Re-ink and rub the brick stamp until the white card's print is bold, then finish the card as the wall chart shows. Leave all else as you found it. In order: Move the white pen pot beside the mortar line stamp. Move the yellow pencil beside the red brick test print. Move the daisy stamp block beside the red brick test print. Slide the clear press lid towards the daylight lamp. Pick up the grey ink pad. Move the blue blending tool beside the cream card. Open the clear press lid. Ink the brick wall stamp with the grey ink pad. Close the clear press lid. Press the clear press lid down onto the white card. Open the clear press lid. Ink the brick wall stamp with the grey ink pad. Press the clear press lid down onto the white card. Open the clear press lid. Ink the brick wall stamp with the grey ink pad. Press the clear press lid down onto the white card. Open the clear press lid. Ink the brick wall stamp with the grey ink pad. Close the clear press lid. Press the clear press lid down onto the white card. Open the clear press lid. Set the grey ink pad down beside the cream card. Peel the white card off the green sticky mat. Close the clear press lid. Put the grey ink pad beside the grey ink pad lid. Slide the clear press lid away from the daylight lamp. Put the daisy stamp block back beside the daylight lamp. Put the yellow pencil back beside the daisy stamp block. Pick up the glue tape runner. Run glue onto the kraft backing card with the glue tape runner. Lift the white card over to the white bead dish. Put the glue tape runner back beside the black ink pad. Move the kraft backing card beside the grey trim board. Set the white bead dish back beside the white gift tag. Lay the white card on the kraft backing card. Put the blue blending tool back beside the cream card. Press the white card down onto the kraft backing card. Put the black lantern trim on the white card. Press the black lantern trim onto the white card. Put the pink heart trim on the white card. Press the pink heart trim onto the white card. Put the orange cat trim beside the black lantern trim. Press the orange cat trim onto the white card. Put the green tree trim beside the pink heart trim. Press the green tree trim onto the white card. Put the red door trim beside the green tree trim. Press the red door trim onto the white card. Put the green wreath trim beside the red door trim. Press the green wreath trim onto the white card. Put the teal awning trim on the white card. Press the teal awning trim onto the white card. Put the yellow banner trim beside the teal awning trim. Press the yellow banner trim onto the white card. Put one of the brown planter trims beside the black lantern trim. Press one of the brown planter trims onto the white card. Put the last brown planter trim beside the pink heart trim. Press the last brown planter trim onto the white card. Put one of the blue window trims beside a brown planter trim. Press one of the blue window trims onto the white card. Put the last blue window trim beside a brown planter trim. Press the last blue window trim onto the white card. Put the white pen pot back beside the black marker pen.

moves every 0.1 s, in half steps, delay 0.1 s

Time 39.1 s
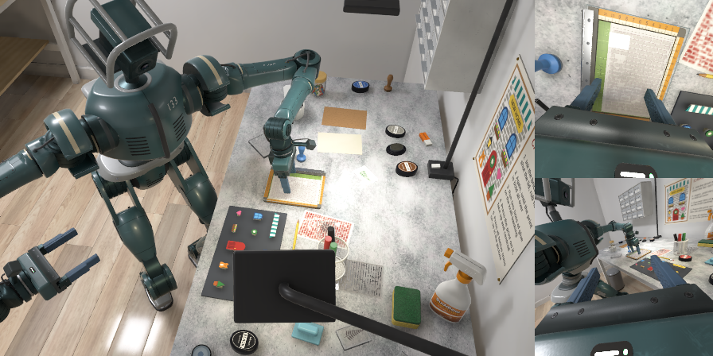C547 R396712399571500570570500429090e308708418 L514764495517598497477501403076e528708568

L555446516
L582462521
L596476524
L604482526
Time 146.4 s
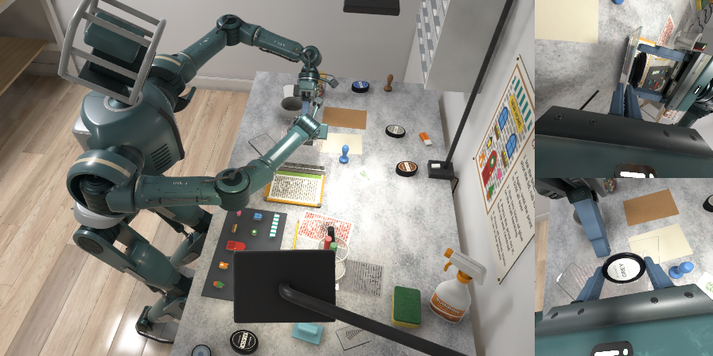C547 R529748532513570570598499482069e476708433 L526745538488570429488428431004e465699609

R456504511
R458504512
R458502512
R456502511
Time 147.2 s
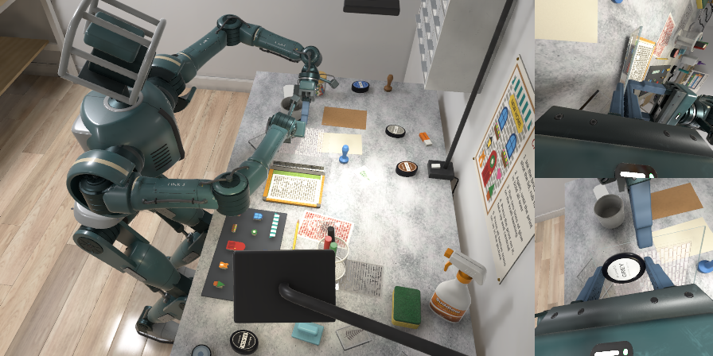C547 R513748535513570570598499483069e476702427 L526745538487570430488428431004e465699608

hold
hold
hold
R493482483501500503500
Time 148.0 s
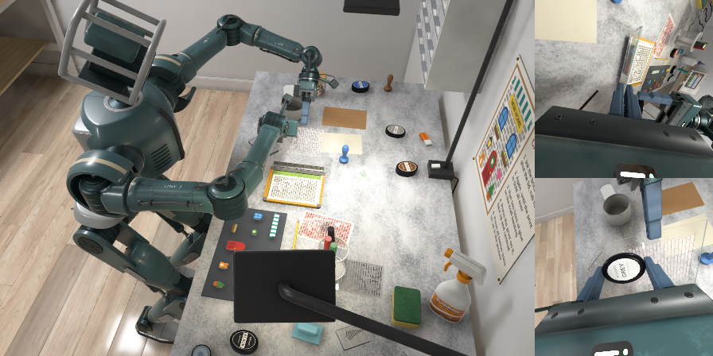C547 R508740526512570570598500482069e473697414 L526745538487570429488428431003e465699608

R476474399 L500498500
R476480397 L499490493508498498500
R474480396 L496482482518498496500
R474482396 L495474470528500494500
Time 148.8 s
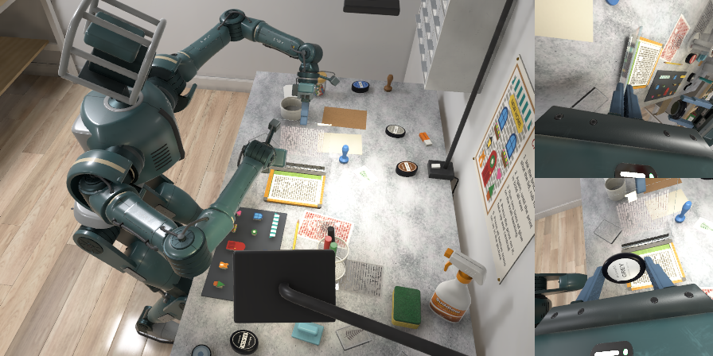C547 R498731482512571570598500482069e452697377 L524739529492588453485452413004e472689601

R476482397 L491482457535500494500e534448445
R476482397 L492484455537500495500e534444436
R476480397 L492488455535500494500e533448429
R477480395 L490492454535500494500
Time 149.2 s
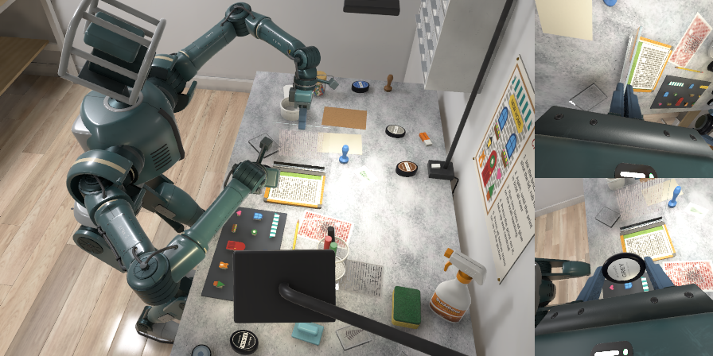C547 R493726461512571570598500482069e435699365 L523735520496598479484478404004e479678588

R477482397 L491494452535502494510
R478482405 L491498452537502495508
R480484415 L491502452538500493500
R485488435 L491506452536500492500
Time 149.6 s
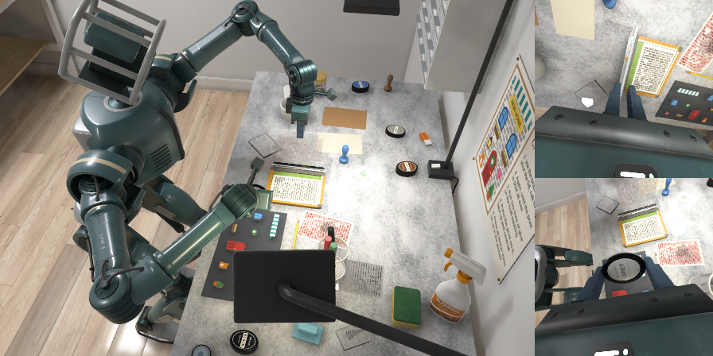C547 R488722440512571569598500482069e420701359 L521734510500600506483506402012e485670569

R491492457 L490508454536500492508
R496496478 L493510462538500493500
L495510468537500495516
L494510469537500495500
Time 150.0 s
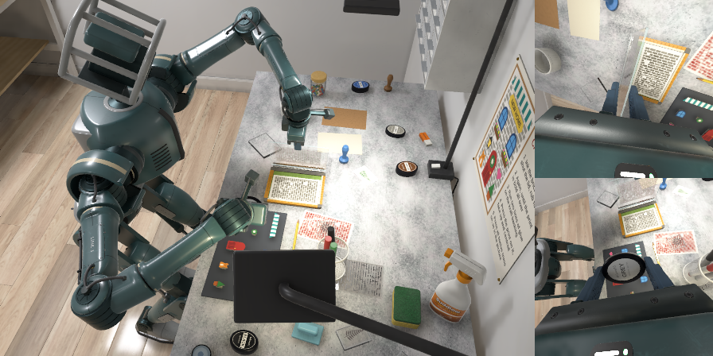C547 R487721432512571569598501483069e417702357 L520736502505594533484533407024e488667548

L495512468538500493512
R500500500502500501500 L493514467538500493500
L493516467533500493500
L494522465523502494500
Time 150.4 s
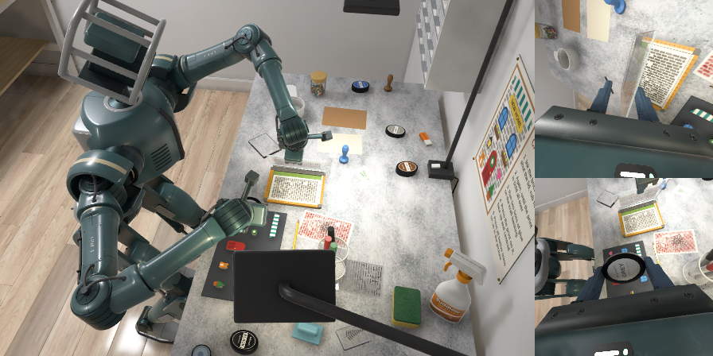C547 R487721432512571570598501483069e417702357 L518738495509582557486558419040e487670528

L493532462
L494540465500500500500
L494544469493500501500
L494548472487500502500
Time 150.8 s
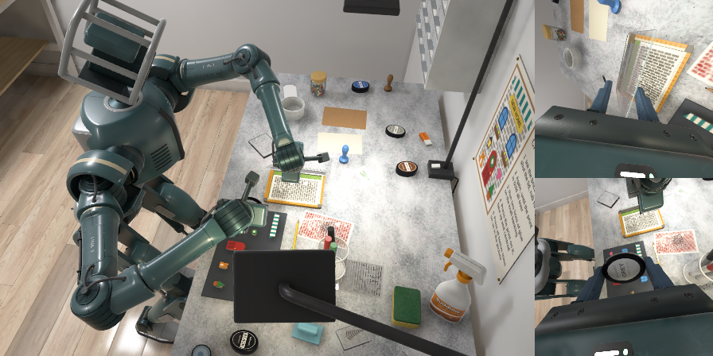C547 R487721432512571570598501482069e417702357 L517745487511578562486563423041e487677519

L495550475485500503500
L497550480485500503500
L497550485486500501500e508518502
L497550489487500502500e507516504
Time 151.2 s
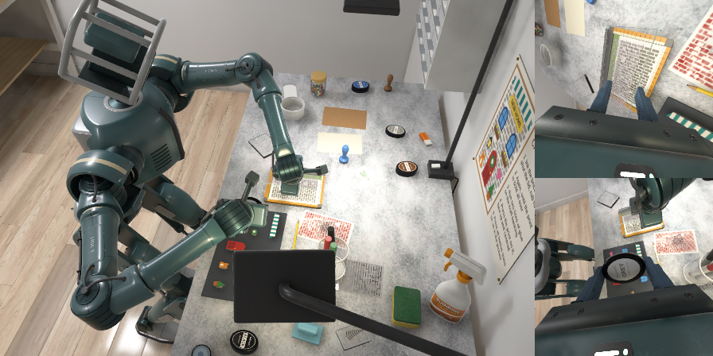C547 R487721432512571570598501482069e417702357 L516756482509584554486554417041e489682518

L498548492487500502500
L500538496490500502500
L500526496493500501500
L499516497
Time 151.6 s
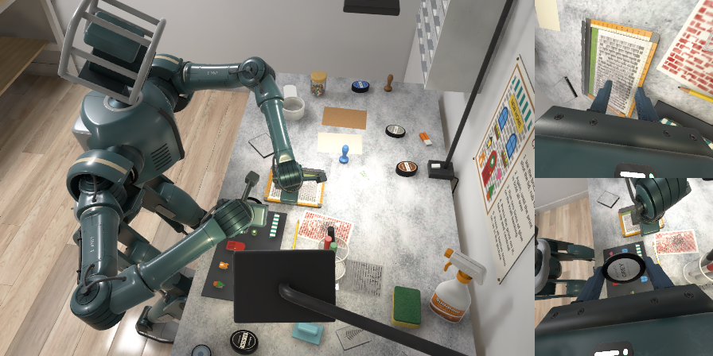C547 R487721432512571570598501482069e417702357 L516765481508588547485548413041e491685519

L499510497
L499506497
L500504496
L500502496
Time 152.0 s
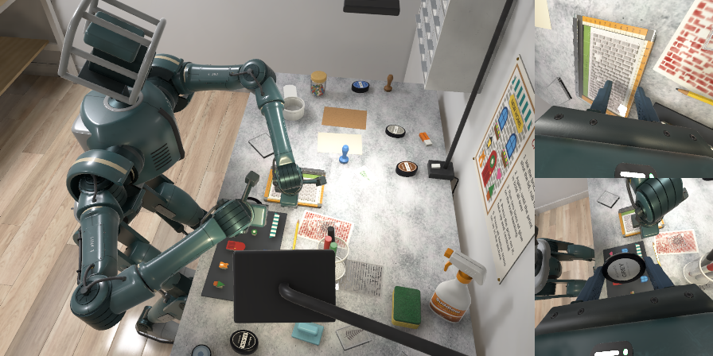C547 R487721432512571570598501482069e417702357 L516767480508588546485547413041e491686519

L498502495
L498502495
L498500492
L498498490
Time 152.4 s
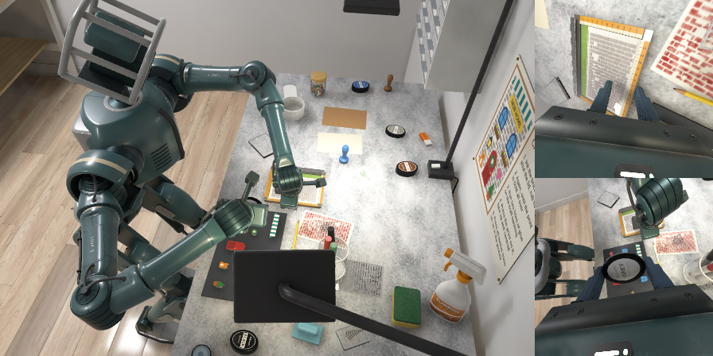C547 R487721432512571570598501482069e417702357 L515768479508588546485547413040e490687518

L498494490500500500540
L497476496500500500540
L496458507497500501540
L490468519485500503500
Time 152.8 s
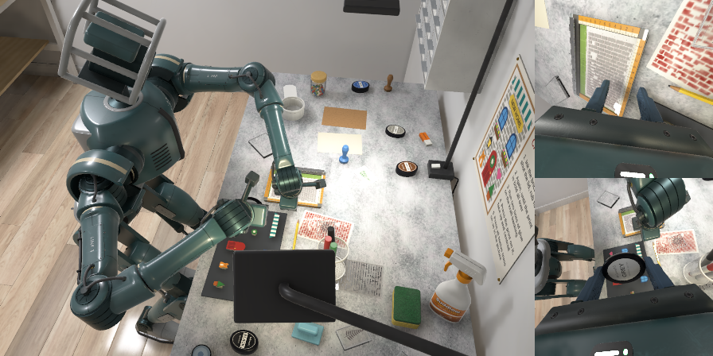C547 R487721432512571570598501482069e417702357 L515764477508588546485547413058e490684518

L482490529474500507500
L479504536468500505500
L475508539468500505500
L472508540467500507500
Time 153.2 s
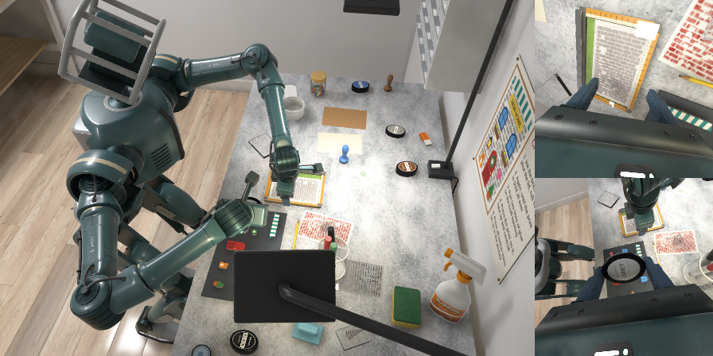C547 R487721432512571570598501483069e417702357 L511762484505596528484529406085e493679538

L475510539467500507500
L477512535469500506500
L479514532472500506500
L484520521482500504500
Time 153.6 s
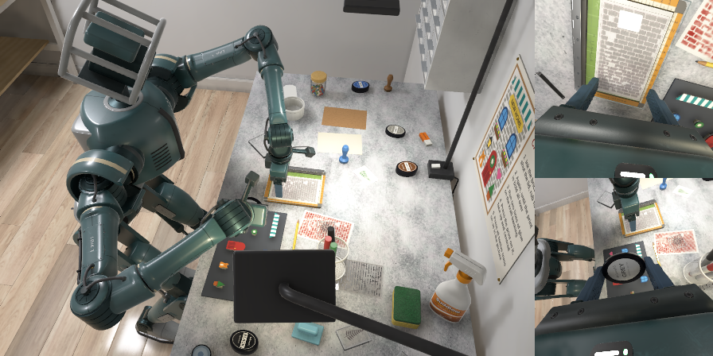C547 R487721432512571570598501482069e417702357 L506764491501600506483506402085e492680558

L494524511
L499518502
hold
hold
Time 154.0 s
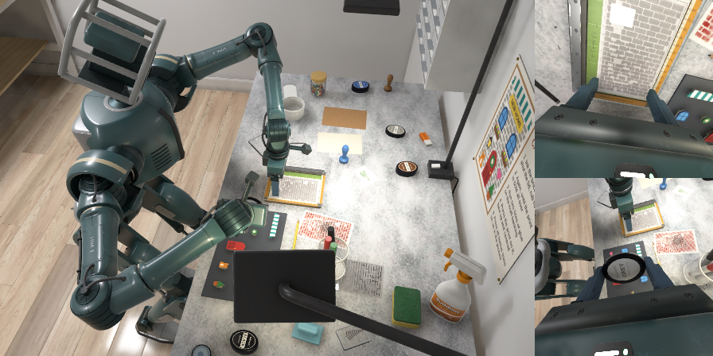C547 R487721432512571570598501482069e417702357 L504768493500600500483500402085e493682561

hold
L500512500
L500524500
L500524500
L500526500499500502460
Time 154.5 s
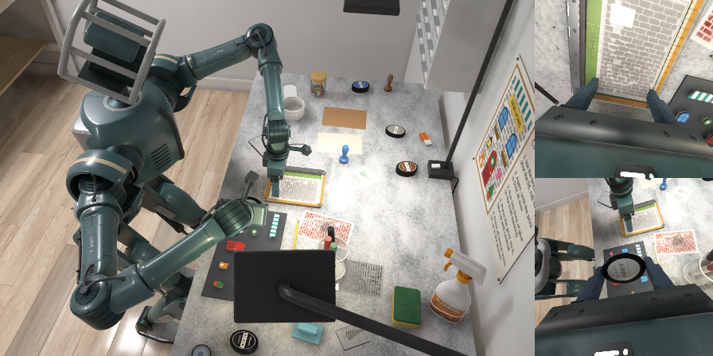C547 R486721432512571570598501483069e417702357 L504769493500600500483500402085e493682560

L500526500499500502460
L500526500500500500460
L499526502500500500460
L501526507499500502466
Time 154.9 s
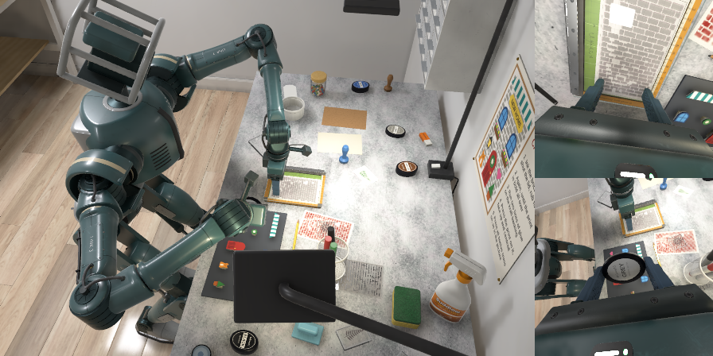C547 R486721432512571570598501482069e416702357 L504769492500600500482500402059e493683560

hold
hold
hold
L497524501
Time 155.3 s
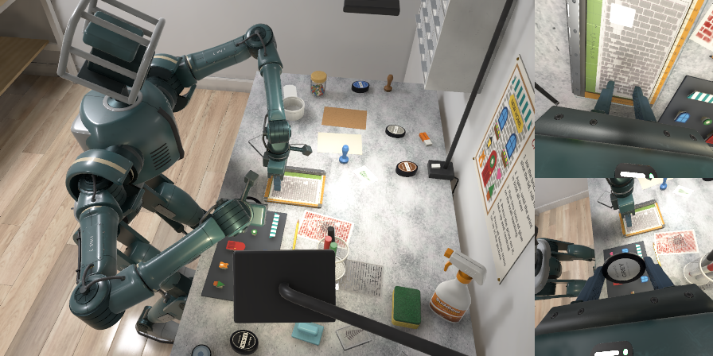C547 R486721432512571570598501482069e417702358 L505769493500600500482500402033e493683560

L497510501e499498497
L499496502500498500540
L503488499500500500540
L510484498498500499540
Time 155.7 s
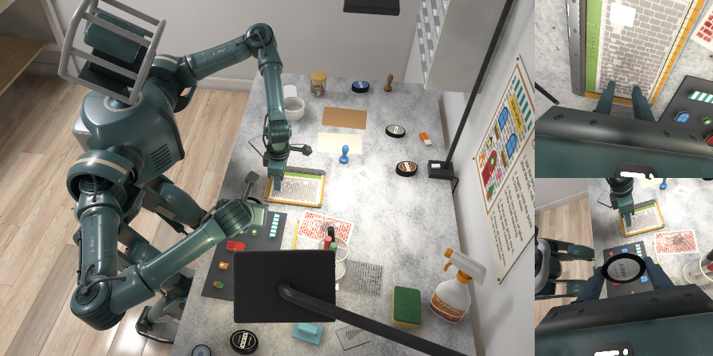C547 R487721432512571570598501482069e417702357 L504768493499600501483501401037e492681560

L525488495498500499540
L540496492500500500535
L540502492
L532506495
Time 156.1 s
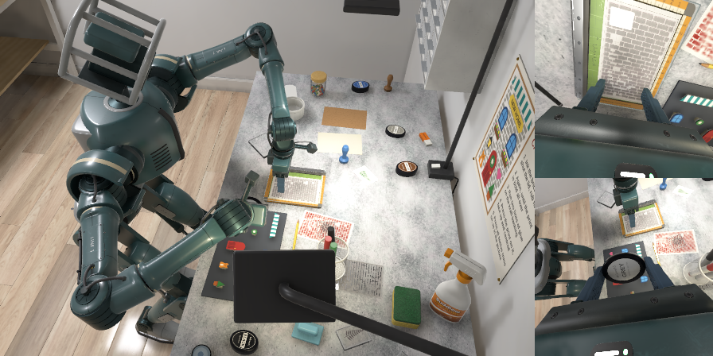C547 R487721432512571570598501482069e417702357 L511766492500600500483500402073e493683559

L518510496
L505516498
L500522500
L500524500
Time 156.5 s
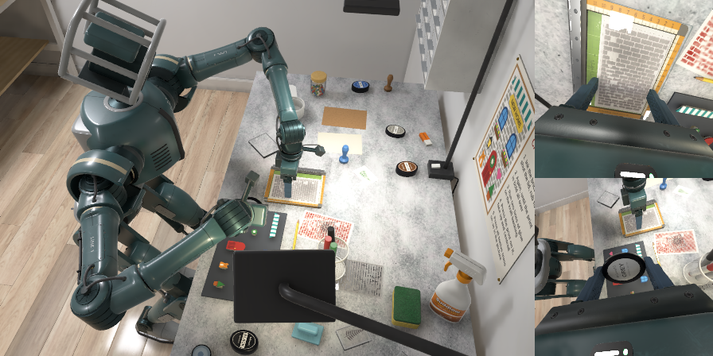C547 R487721432512571570598501483069e417702357 L514769492500600500483500402085e494684558

L500524500
L500526500500500500460
L500526500500500500460
L500526500500500500460
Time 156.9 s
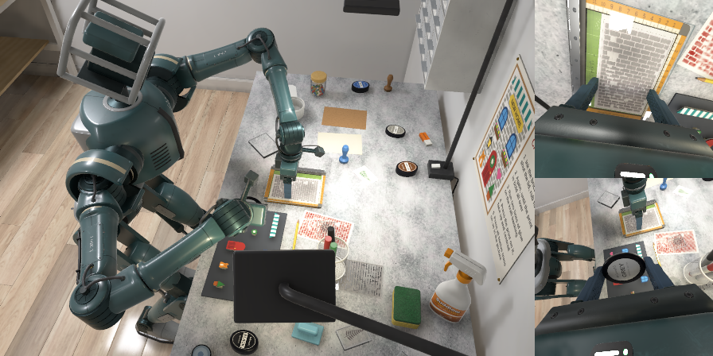C547 R486721432512571570598501483069e417702358 L514769492500600500483500402080e494685558

L499526502500500500460
L499526502500500500463
hold
hold
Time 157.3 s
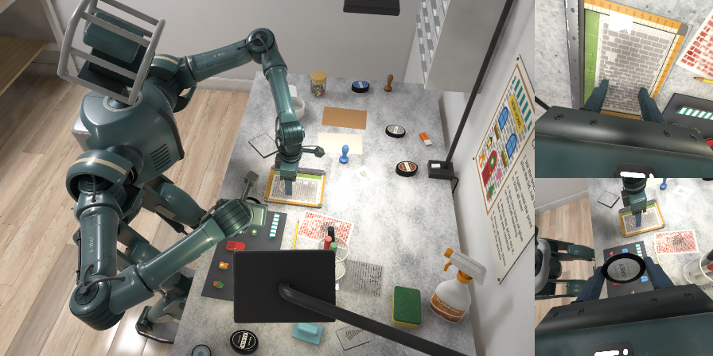C547 R486721432512571570598501482069e417702357 L514769491500600500482500402040e494685557

hold
hold
hold
L498524504
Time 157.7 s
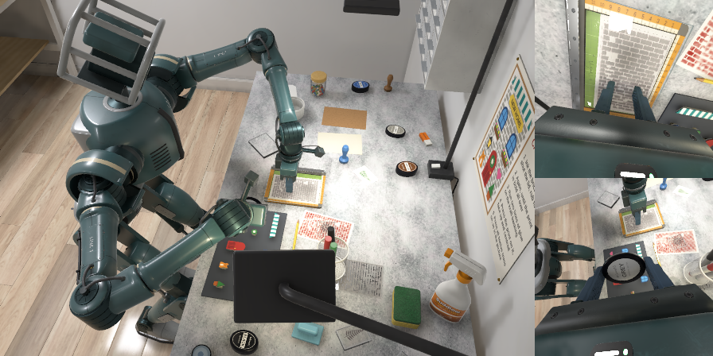C547 R486721432512571570598501482069e417702357 L514769491500600500482500402032e494685557

L498510504
L500496504499500502540
L504488502500500500540
L510484498500500500540
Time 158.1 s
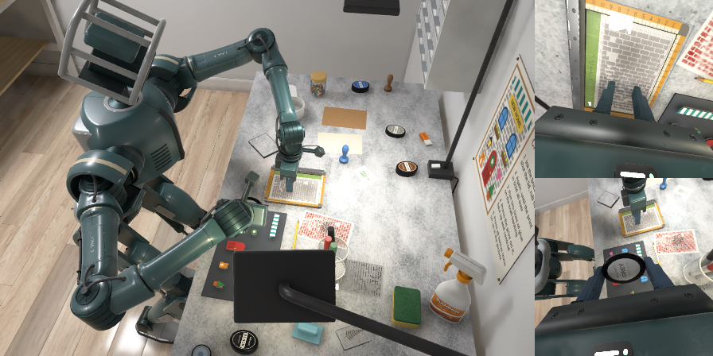C547 R487721432512571570598501482069e417702357 L514768492499600500482500402037e494684558

L526488493500500500540
L540496492500498500534
L540502494
L530506495
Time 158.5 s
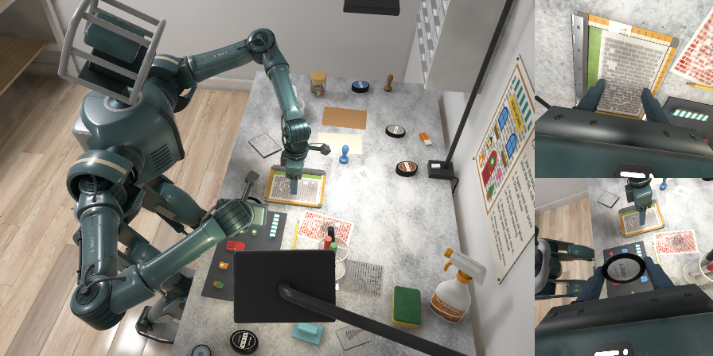C547 R487721432512571570598501482069e417702358 L520766491499600500483500401073e494685556

L518512496
L507516499
L502522501
L500524500
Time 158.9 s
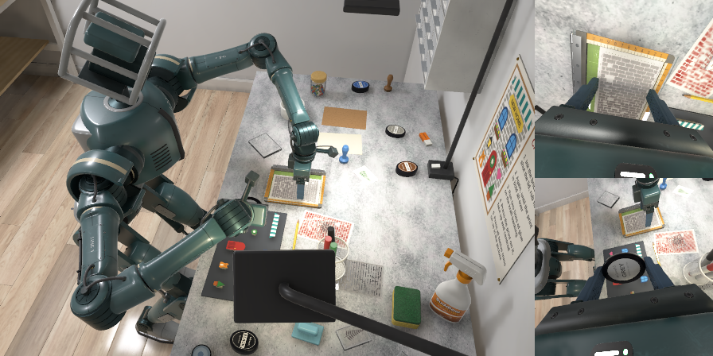C547 R487721432512571570598501482069e417702357 L523769490500600500483500401085e495687555

L500524500
L500526500500500500460
L500526500500500500460
L500526500500500500460
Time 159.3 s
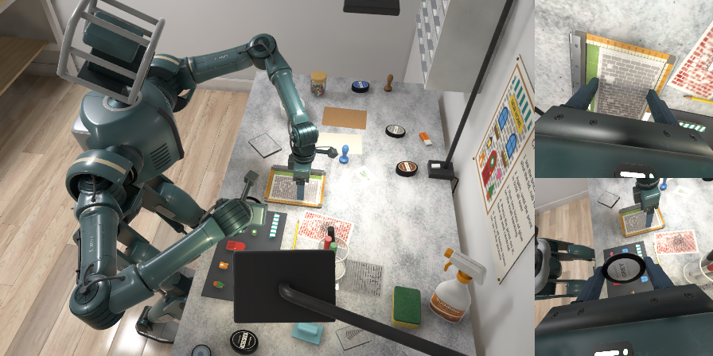C547 R486721432512571570598501483069e417702358 L523769490500600500483500401077e495688554

L498526504499500502460
L498526504499500502467
hold
hold
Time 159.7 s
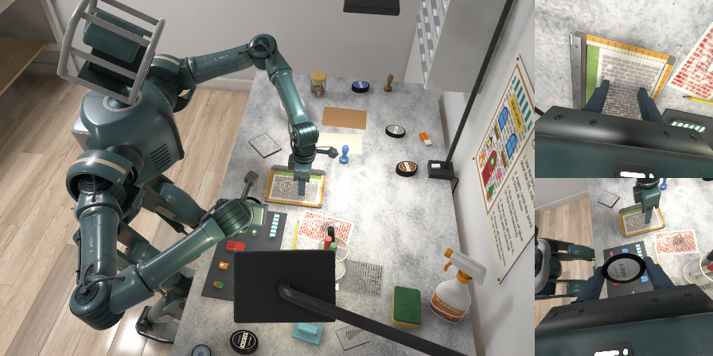C547 R486721432512571570598501482069e417702357 L523769490500600500483500401041e495688554

hold
L497524501
L497510501
L497496501500500500540e497490501
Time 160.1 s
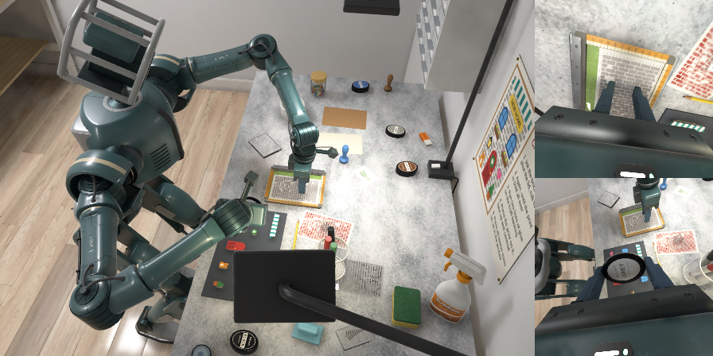C547 R486721432512571570598501482069e417702357 L523769490500600500483500401032e495688554

L502488501500500500540e496486498
Re496490500 L510484498500500500540
L525488495500500500540
L540494492500500500535
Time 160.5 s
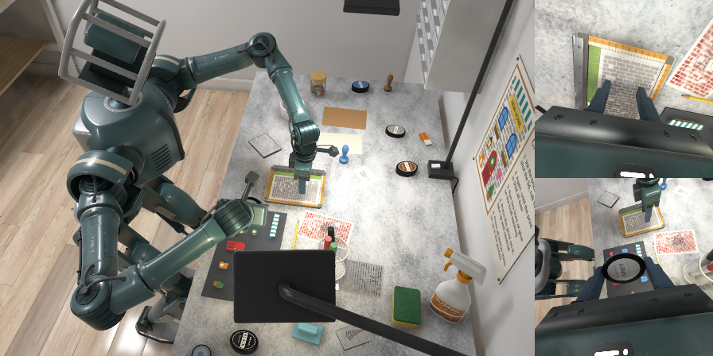C547 R486721432512571570598501483069e416701358 L524767490499600500483500401054e495687553

L540502492
L531508494
L516512495
L507514499
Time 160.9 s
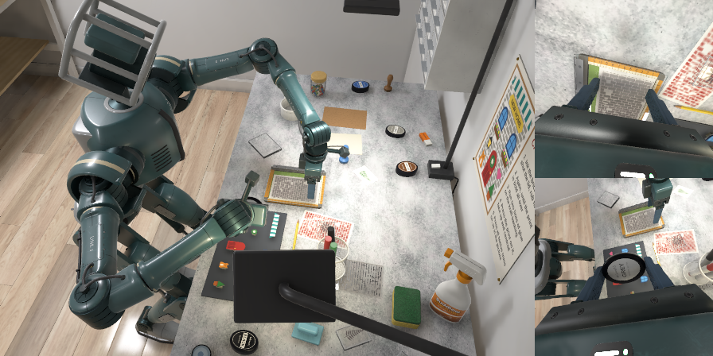C547 R487721432512571570598501482069e416701358 L532767489499600500483500401085e496689550

L502522501
L500524500
L500524500
L500526500500500500460
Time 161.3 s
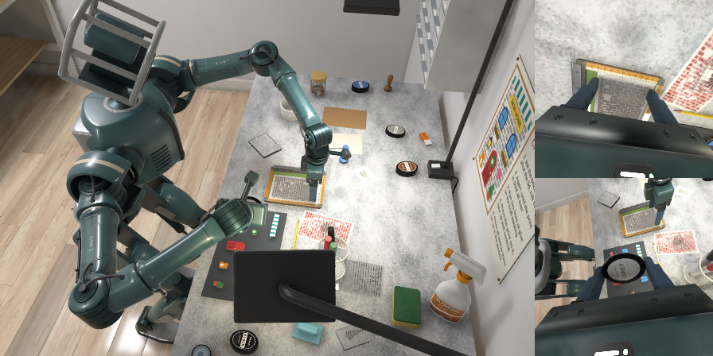C547 R486721432512571570598501483069e416701358 L532769489500600500483500401084e496690549

L500526500500500500460
L499526502500500500460
L500526504500500500460
L498526504499500502467
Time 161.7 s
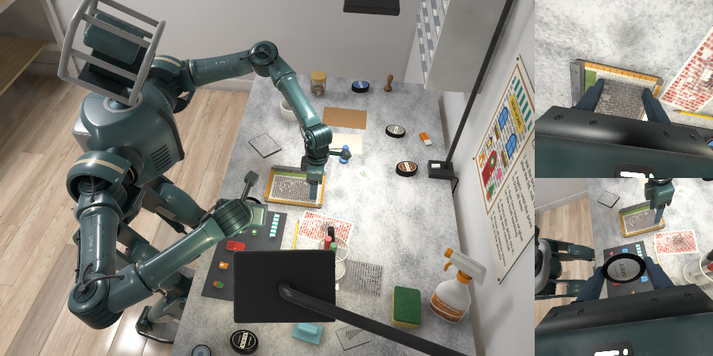C547 R486721432512571570598501482069e416701358 L533769488500600500483500401057e496690549

hold
hold
hold
L498524499500500500500
